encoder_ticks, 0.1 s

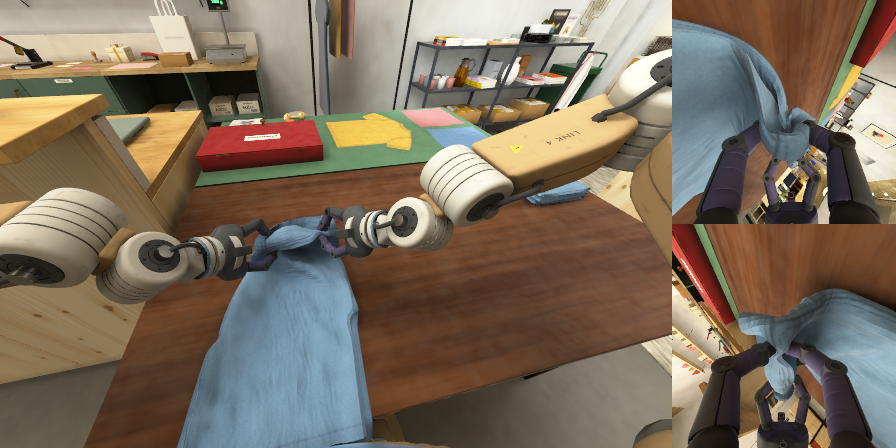R joints 114 27 -114 127 -36 -37 -14, 457 -48 891, 61 50 -62, -71 0 -70, 2, tips 0 -13 144, 0 6 142. L joints 93 33 -89 128 -55 -40 -21, 455 59 885, 61 -49 -62, 71 0 70, 0, tips 0 11 144, 0 -5 142. Torso joints 375. Base. Camera 122 -15 1248, 71 -13 -69, -18 -98 0
3350,2351,746,3493,1636,1625,1885,2,0,-13,144,0,6,142,3111,2425,1038,3500,1418,1589,1807,0,0,11,144,0,-5,142,375,0,0,2048

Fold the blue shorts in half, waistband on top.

3353,2351,746,3499,1633,1620,1890,0,0,15,128,0,-27,120,3114,2425,1038,3507,1414,1585,1814,0,0,-14,129,0,28,119,376,-31,0,2048
